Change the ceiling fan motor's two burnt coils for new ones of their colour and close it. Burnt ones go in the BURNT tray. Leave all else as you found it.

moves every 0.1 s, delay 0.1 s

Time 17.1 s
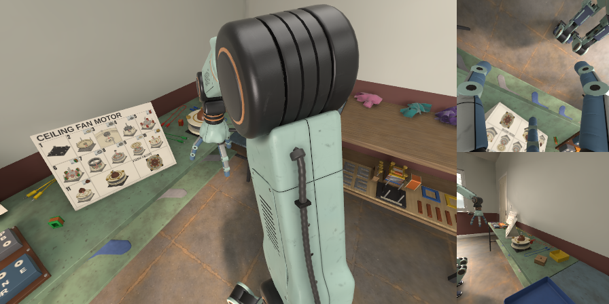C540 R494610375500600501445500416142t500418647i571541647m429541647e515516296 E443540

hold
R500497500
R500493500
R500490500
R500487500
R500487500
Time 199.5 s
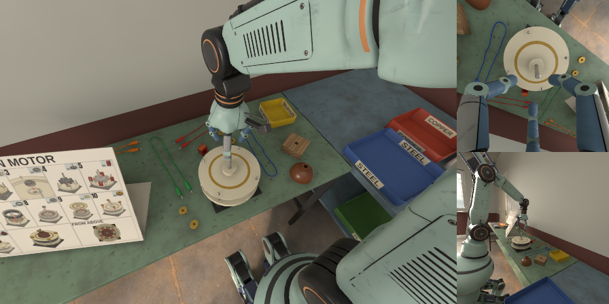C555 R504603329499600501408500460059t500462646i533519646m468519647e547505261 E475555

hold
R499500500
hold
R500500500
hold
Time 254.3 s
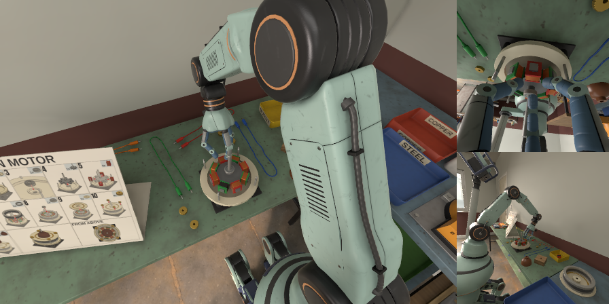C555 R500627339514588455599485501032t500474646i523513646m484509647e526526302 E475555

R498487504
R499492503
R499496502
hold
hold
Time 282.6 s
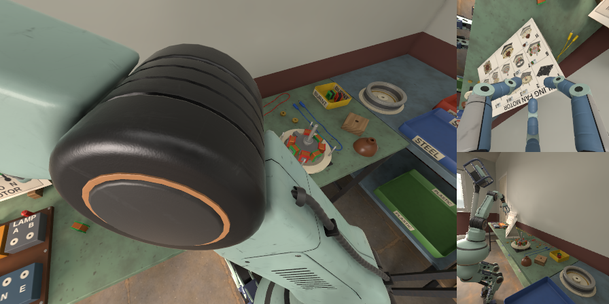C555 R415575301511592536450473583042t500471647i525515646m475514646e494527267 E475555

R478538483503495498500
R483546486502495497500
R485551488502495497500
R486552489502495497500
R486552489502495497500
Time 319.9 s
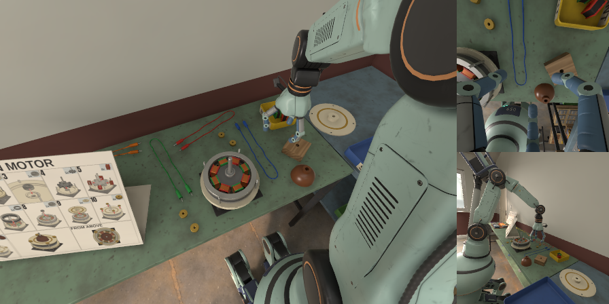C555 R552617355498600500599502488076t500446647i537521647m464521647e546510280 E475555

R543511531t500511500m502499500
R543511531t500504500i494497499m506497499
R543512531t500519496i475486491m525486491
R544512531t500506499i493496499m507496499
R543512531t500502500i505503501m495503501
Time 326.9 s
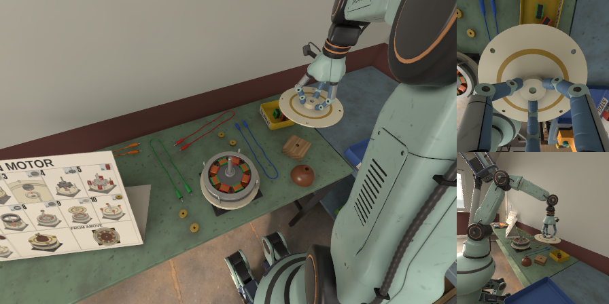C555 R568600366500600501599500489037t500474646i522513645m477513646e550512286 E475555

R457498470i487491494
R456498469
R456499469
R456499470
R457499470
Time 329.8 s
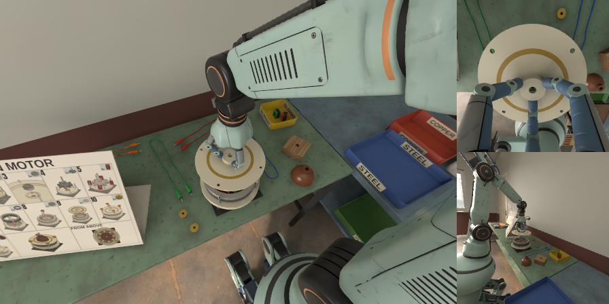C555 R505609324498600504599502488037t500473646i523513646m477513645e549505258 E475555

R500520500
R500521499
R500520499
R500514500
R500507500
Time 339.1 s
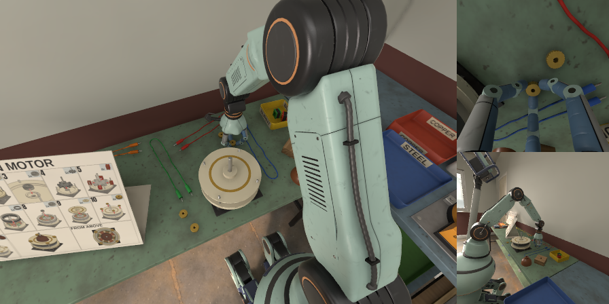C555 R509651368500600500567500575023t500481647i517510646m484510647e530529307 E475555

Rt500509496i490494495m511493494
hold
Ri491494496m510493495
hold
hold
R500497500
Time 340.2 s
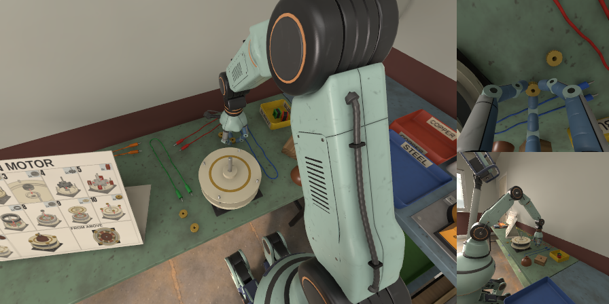C555 R509646368500600501562500579020t500482646i516509646m485509646e531527305 E475555

R500471500500461500500t500509496i490494494m511492494
R500471501500453500500t500510495i488493493m512491493
R500471501500449500500t500512495i487492492m514490492
R500471500499448500500i486491493
R499471499499447500500
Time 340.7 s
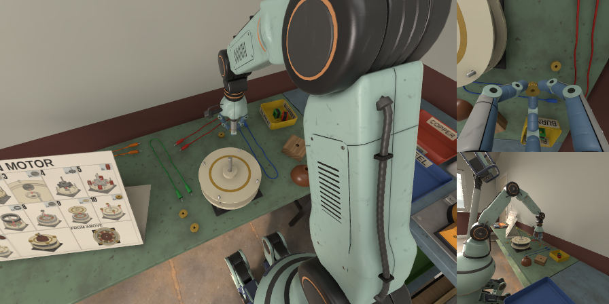C555 R509630368500600501491499600019t500482646i516509645m485509646e533521298 E475555

R498474498500448500500t500513494i487492493
R496478494500446500500
R493485488500447500500
R489491483500447500500
R486496479500447500500
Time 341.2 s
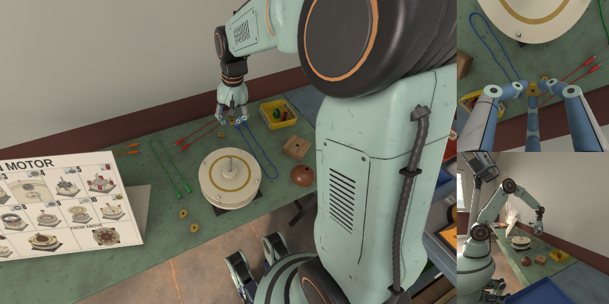C555 R507617365500600500411499545019t500482646i516509646m485509646e535517291 E475555

R485498477500448500500
R484499476499448500500
R484500475499447500500
R484501475500448500500
R484500475500447501500
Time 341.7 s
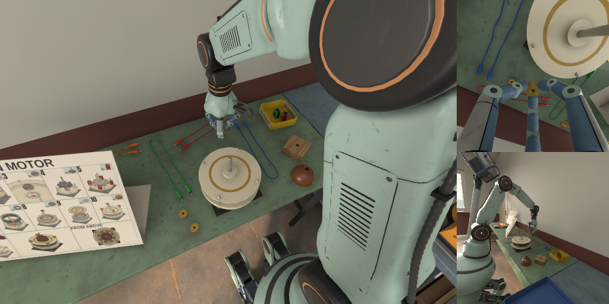C555 R499616353500600500414500450019t500482646i516509646m485509646e535513284 E475555

R484500475499447501500
R484499475499447500500
R484500476500448500500i487491493m514490492
R486502478500452501500
R488504480500458501500
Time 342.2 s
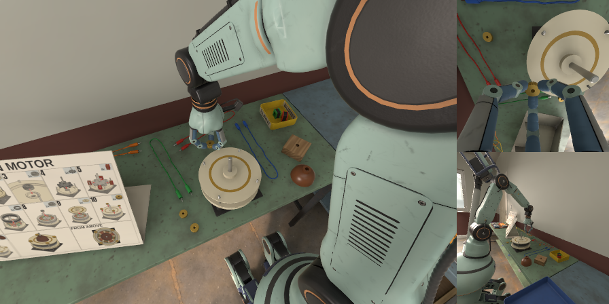C555 R489616339500600500496500400019t500482646i516509646m485509646e535511278 E475555

R490506485500468500500
R493507490499478500500
R496507495499488500500
R499505498t500509496i492494496m509492495
R500503500
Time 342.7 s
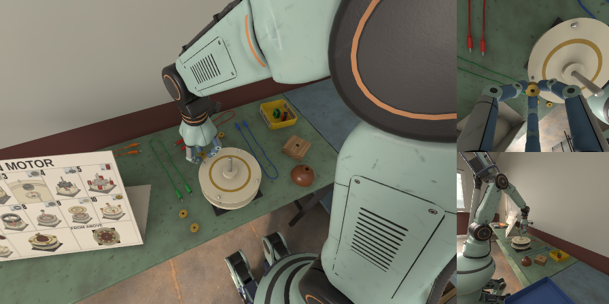C555 R485619332500600500548500412019t500482646i516509646m485509646e534511277 E475555

R501501500500500501500
Ri492493495
R500500500500500500500
hold
hold
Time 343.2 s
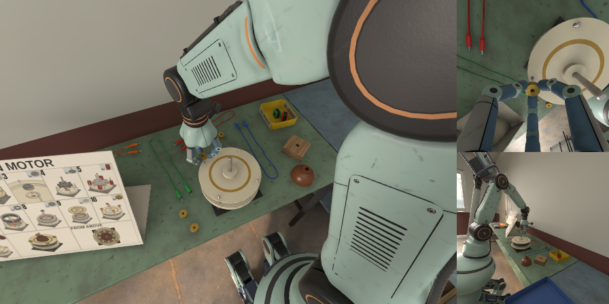C555 R485620332499600500549500413020t500482646i516508646m484508646e534511277 E475555

hold
R500503500
R500507500
R500511499
R500513499
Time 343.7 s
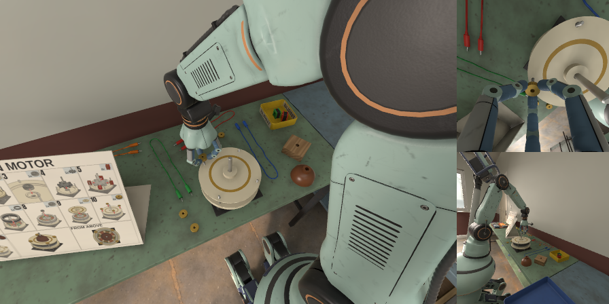C555 R485622332499600500548500413020t500482646i516508646m484508646e533511278 E475555

R499512500
R499509500
R500507500
R500506500t500510496m510492495
R500504500i492494496m509493495
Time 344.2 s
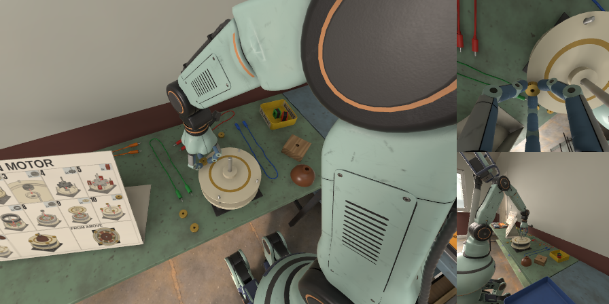C555 R484628332500600500548500413020t500482646i516508645m485508646e531512280 E475555

Rt500510495i490494495m509492495
Rt500511495i489493494m511491494
Rt500513494i487492493m512490493
Ri486491493m513490493
hold
R499500499500504500500
R499500500500523500500
R500500501500544500500
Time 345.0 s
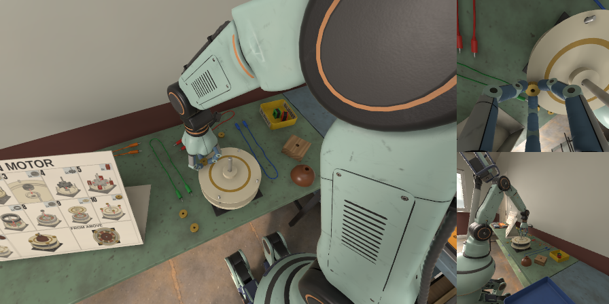C555 R484628332499600500546500411019t500482646i517508646m486509646e531513280 E475555

R500500501500554499500
R500501500500559499500m512488492
R500501500500559500500
R500500500500559500500
R500500500500559500500
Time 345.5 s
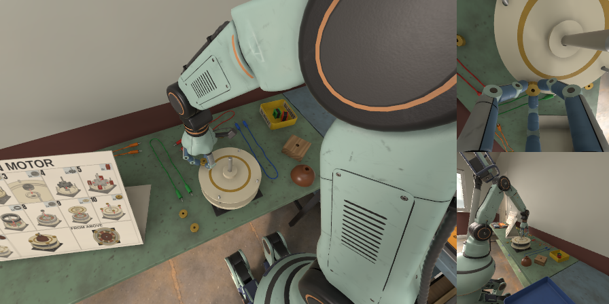C555 R484628332499600500451500413019t500482646i517508646m486509646e531513280 E475555

R500501500500559500500
R500501500500560500500
R500500500500559500500
R500500500500559500500
R500501500500559500500
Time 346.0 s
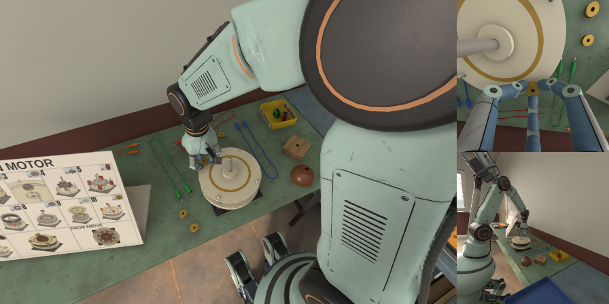C555 R484628332500600501400499506019t500482646i516508646m486509646e531512280 E475555

R500501500499560500500
R500500499499560500500
R500501499500560500500
R500501499500560500500i487493492m512488492
R500500499500559500500
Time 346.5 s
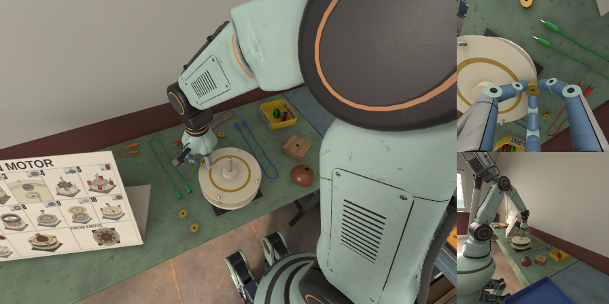C555 R485628332500600500462500593019t500482646i516508646m485509646e531513280 E475555

R500501500500559500500
R500501500500560500500
R499500500500559500500
R499500500500559500500
R499501500500559500500
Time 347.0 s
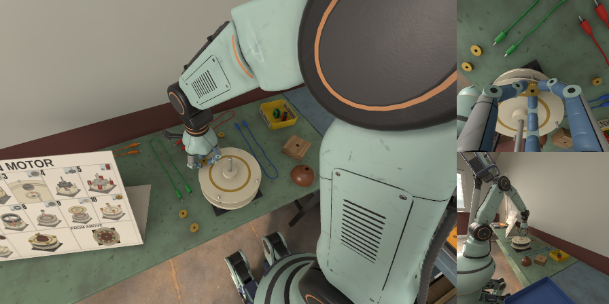C555 R485628332500600500567500574019t500482646i516509645m485508646e531513281 E475555

R499501500501560500500
R499500500501559500500i488491494
R499500500500560500500
R499501500500556500500
R499501500500534500500
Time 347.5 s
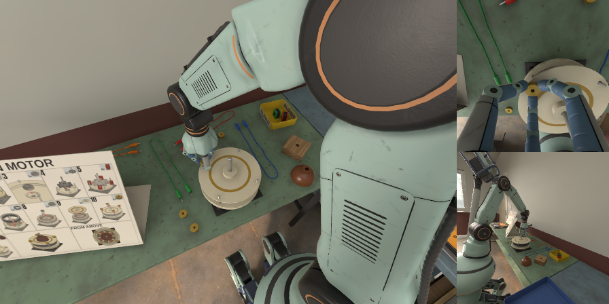C555 R485628332499600500596501471019t500483646i516509646m485509646e531513280 E475555

R499500500500512500500
hold
hold
Rt500510495i490494495m509491494
R500500500500495500500t500504498i496498498m503497498
R500500500500474500500t500499500i501500500m499500500
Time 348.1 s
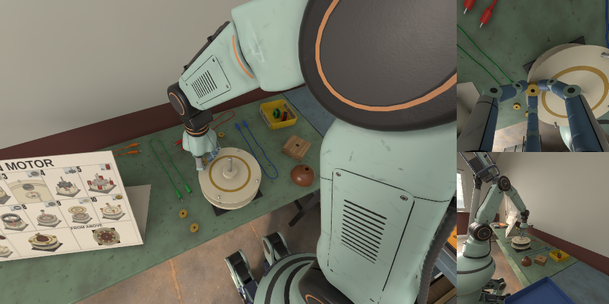C555 R484628332499600500583501444020t500482646i516509646m485509646e531513280 E475555

R499500500500453500500t500497500i503501500m497502500
R499500500500444500500t500495500i504502500m497502500
R500500500500441500500m497502500
R501500500500441500500i501501500
R501500500500441500500m498501500
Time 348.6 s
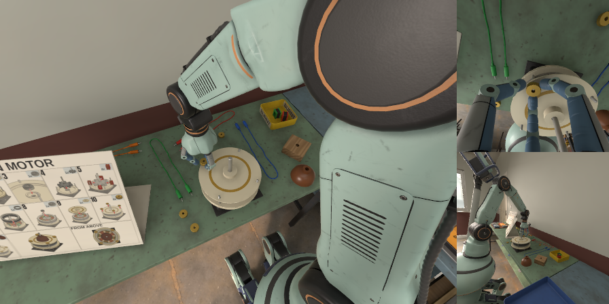C555 R484628332500600500597500522028t500478646i520511646m481511646e531513281 E475555

R500500500500441500500t500499500i501500500
R500500500500442500500i501501500m499501500
R500500500500441500500m499501500
R500500501499442500500
R500500501499442500500
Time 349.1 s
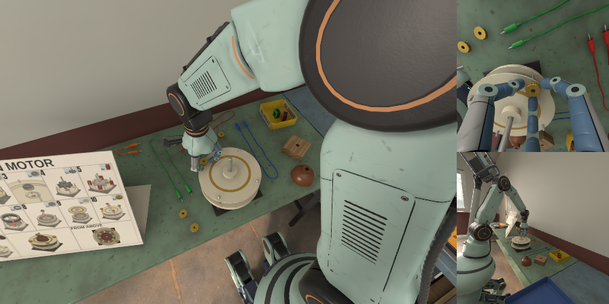C555 R485628332500600501522499598032t500476646i521512646m479512646e531513280 E475555

R500500500500441500500
R500500499500440501500
R500500500500441500500
R500500501500442500500
R499500500500442500500
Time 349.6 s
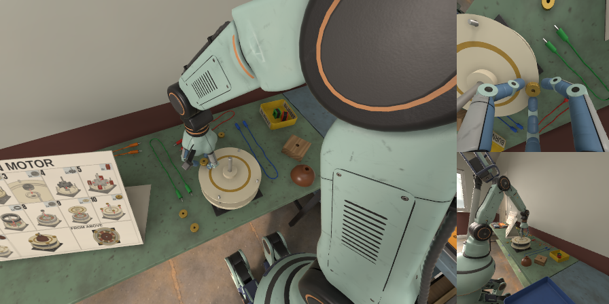C555 R485628332500600501422499563032t500476646i521512646m479512646e531513280 E475555

R500500500500441500500
R500500500500441500500
R500500500500442500500
R500500500500441500500
R500500500500441500500
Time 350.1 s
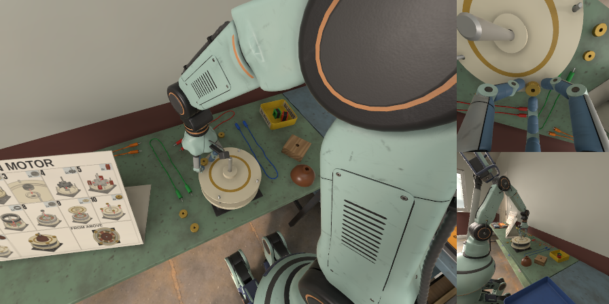C555 R484628332499600500409500459032t500476646i521512646m479512646e531513280 E475555

R500500500500441500500
R500500500500440500500
R500500500500441500500
R500500499500441500500
R500500499500445500500
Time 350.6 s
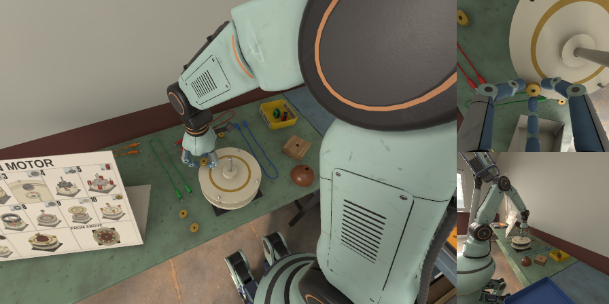C555 R484628332500600500498500400032t500476646i521512646m479512646e531513281 E475555

R500500500500465500500
hold
hold
R500500500500500500500
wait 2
Rt500504500i497498500m504498500
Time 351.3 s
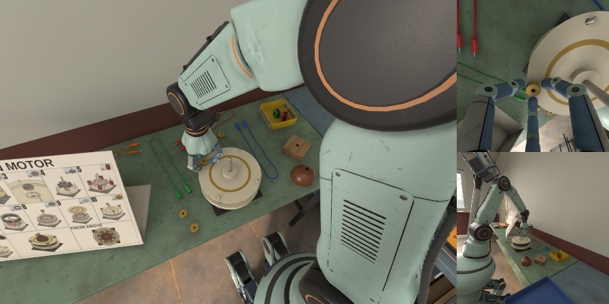C555 R484628332500600500549500413032t500476646i521512646m479512646e531513280 E475555

R500500500500501500500
Rt500504500m504498500
R500500500500501500500t500504500i497498500m504497500
R500500500500504500500t500504500i497498500m504498500
R500500500500511500500t500504500i497498500m504497500
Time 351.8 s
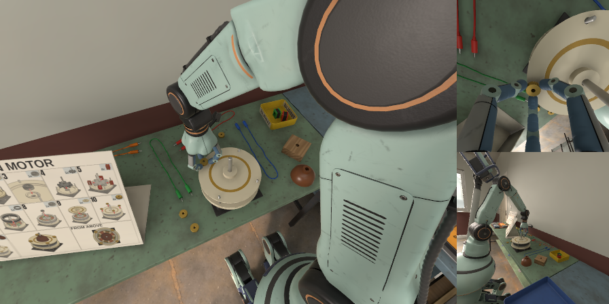C555 R484628332500600500547500412023t500481646i518510646m483510647e531513280 E475555

R500500500500530500500t500502499i497499499m503498499
R500500500500548500500t500506497i491496496m508494495
R500501500500556500500t500511494i485493492m514491491
R500501500500558500500t500513493i483492491m515490490
R500500500500558500500t500512494i484493492m514490491
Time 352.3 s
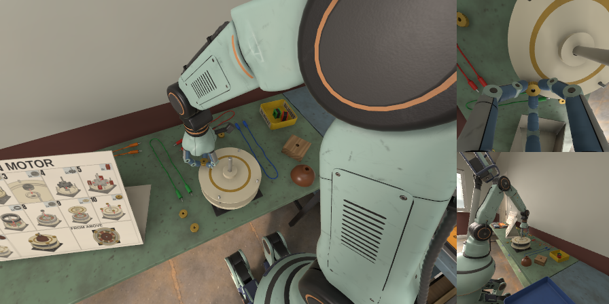C555 R484628332500600500474500404020t500482646i517509646m486509646e531513280 E475555

R500500500500558500500
R500500500500559500500
R500500500500558500500
R500500500500558500500
R500500499500558500500
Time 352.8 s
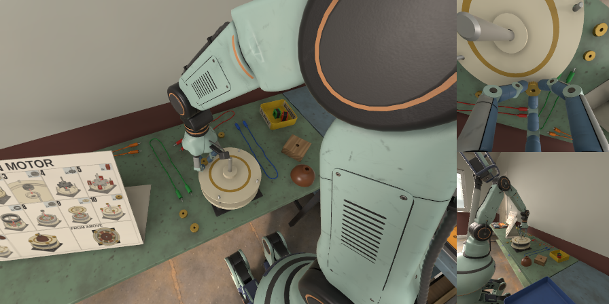C555 R485628332499600501402500479019t500483646i517509646m486509646e531513280 E475555

R500500499500559500500
R500500500500558500500
R500500500500558500500
R499500500500558500500
R499500500500559500500
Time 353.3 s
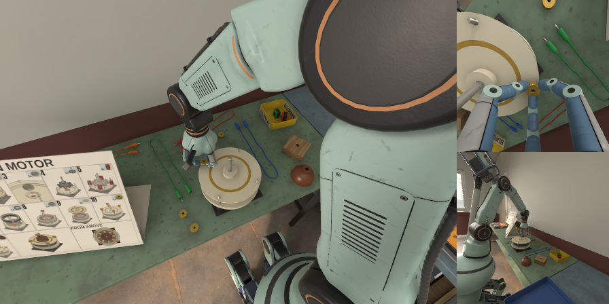C555 R485628332500600501437499578019t500483646i516509646m485509646e531513280 E475555

R500500500500559500500
R500500500500558500500
R500500500500558500500
R500500500500559500500
R499500500500558500500
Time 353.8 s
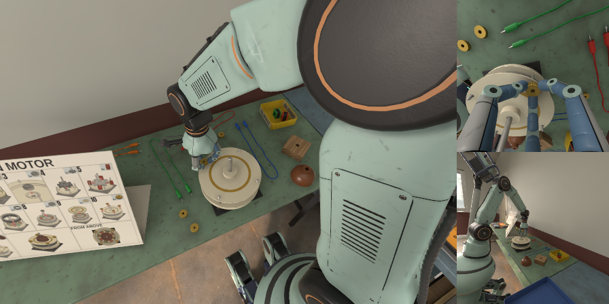C555 R485628332500600500541500591019t500483646i516509646m485509646e531513281 E475555

R499500500500558500500
R500500500500558500500
R500500500500558500500
R500500500500558500500
R500500500500557500500
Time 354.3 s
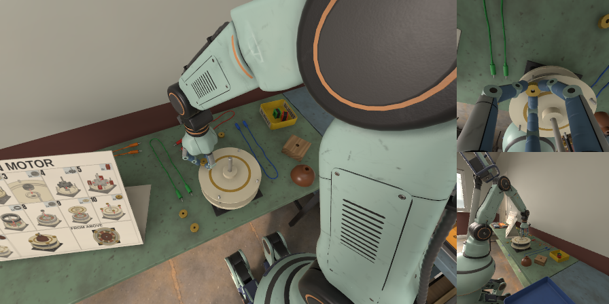C555 R485628332500600500600500504019t500483646i516509646m485509646e531513281 E475555

R500500500500555499500
R500500500500534499500
hold
Rt500509496i488494494m512491493
Rt500507497i491495496m510492495
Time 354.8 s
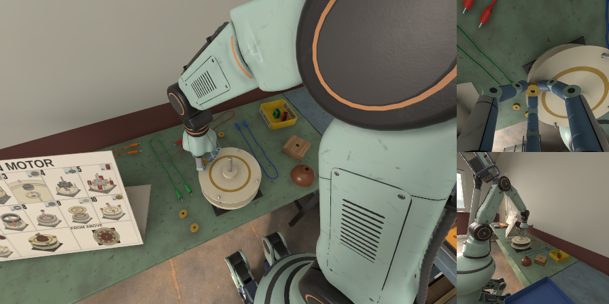C555 R485628332500600500583500444020t500483646i516509646m485509646e531513281 E475555

hold
Rt500508497
Rt500506498i493497497m508494496
Rt500502499i497499499m503498499
R500500500500496500500t500499500i501501500m499501500
R500500500500475500500t500497500i503502500m497502500
R500500500500453501500t500496500i503502500m497502500
R500500500500444501500i503501500
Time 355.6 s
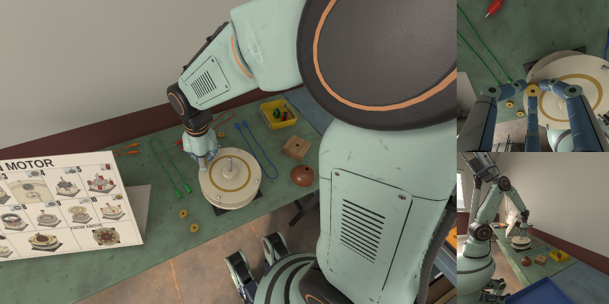C555 R485628332500600500591500459024t500480646i518510646m483509647e531513281 E475555

R500500500500442500500m497502500
R499500500500440500500t500498500
R500500500500441500500i501501500
R500500500500440500500
R500500500500441500500
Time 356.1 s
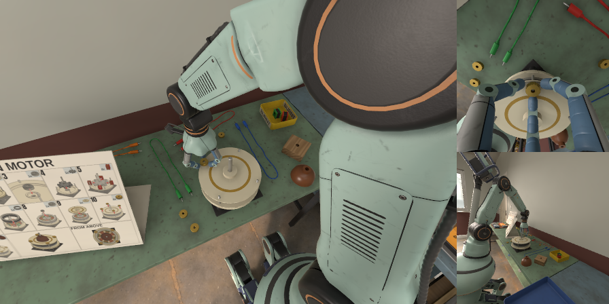C555 R485628332500600500571500571031t500476646i521512646m479512646e531513281 E475555

R500500500500442500500
R500500500500441500500
R500500500499440500500
R500500500499441500500
R500500500500442500500
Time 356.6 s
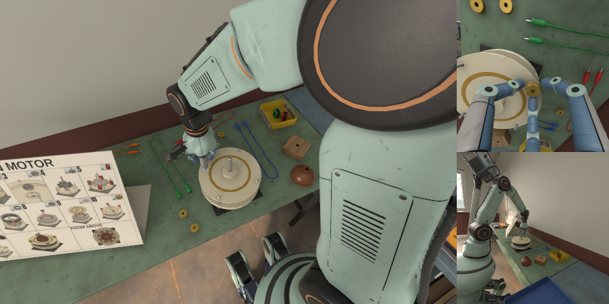C555 R484628332500600500467500594032t500476646i521512646m479512646e531513281 E475555

R500500500500442500500
R500500500500440500500
R500500501500442500500
R500500500499441500500
R500500500499442500500
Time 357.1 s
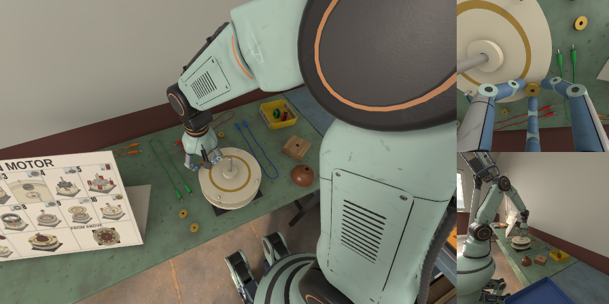C555 R484628332500600501401500512032t500476646i521512646m479512646e531513280 E475555

R500500500500442500500
R500500500500442500500
R500500500500441500500
R500500500500441500500
R500500500500440500500
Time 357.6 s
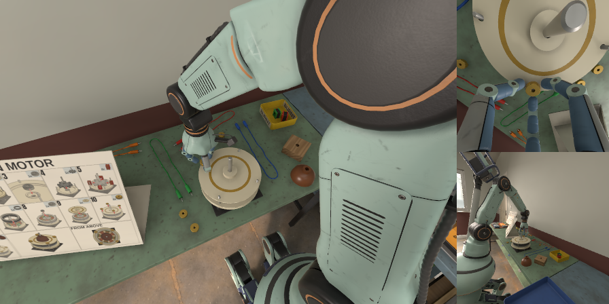C555 R484628332500600500445500417032t500476646i521512646m479512646e531513281 E475555

R500500500500441501500
R500500500500441501500
R500500500500445500500
R500500500500466500500
R500500500500488500500
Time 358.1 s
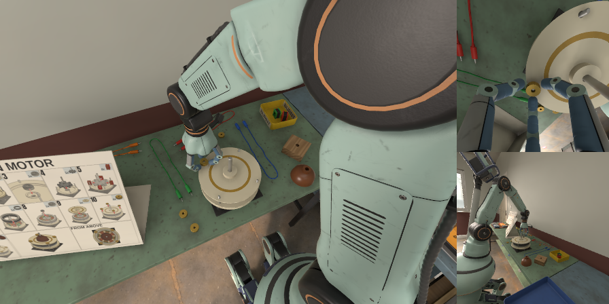C555 R484628332500600500544500410032t500476646i521512646m479512646e531513281 E475555

R500500500500498500500
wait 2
Rt500504500i497498500m504498500
hold
R500500500500501500500t500504500i497498500m504498500
R500500500500502500500t500504500i496498500m504497500
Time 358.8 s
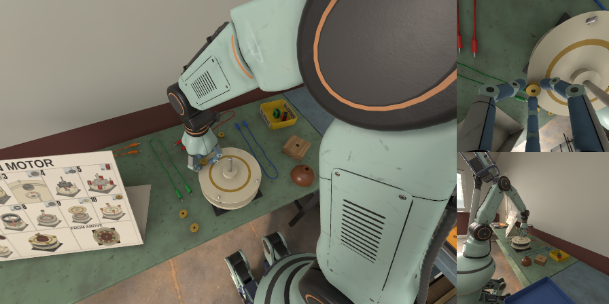C555 R484628332500600500548500412027t500479646i519511646m481511647e531513281 E475555

R500500500500504500500t500504500m504497500
R500500500500511500500t500502500i496498500m504497500
R500500500500530500500t500503499i497498499m504498498
R501501500500548500500t500507496i490495495m510494494
R501501500500556500500t500512494i484492491m515491491
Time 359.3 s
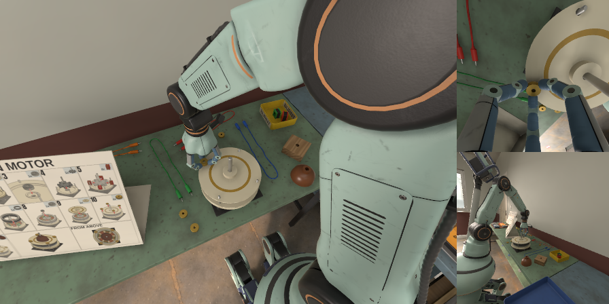C555 R484628332499600500527500404022t500481647i517509647m484509647e531513281 E475555

R500500499500558500500t500513494i484492491m516490491
R500500499500558499500m515491491
R500500500500558499500i485494492
R500500500500558500500
R500500499500559500500
